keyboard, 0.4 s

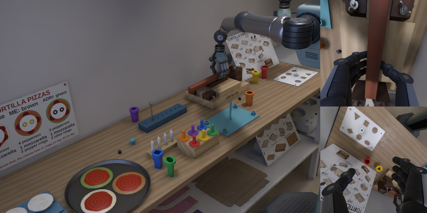R 684 628 2021, 0 100 0, -14 0 -99, 90, tips 0 -54 145, 23 53 146, 0 53 146, -23 53 147. L 287 827 1907, -6 100 -7, -68 1 74, 24, tips 0 21 144, 23 -21 146, 0 -21 146, -23 -21 146. Base. Camera 949, -4 47 88, 100 8 0

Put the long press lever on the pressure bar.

L> d3 w3 x15
